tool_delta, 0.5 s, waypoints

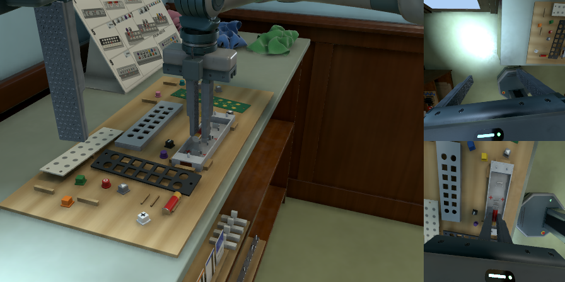R -19 402 743, 0 100 0, 94 0 -34, 13. L -134 175 259, 0 100 0, 19 0 98, 128. Base. Camera 459, 1 50 87, 100 -1 0

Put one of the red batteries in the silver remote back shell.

R502500509500500500495 B500500500
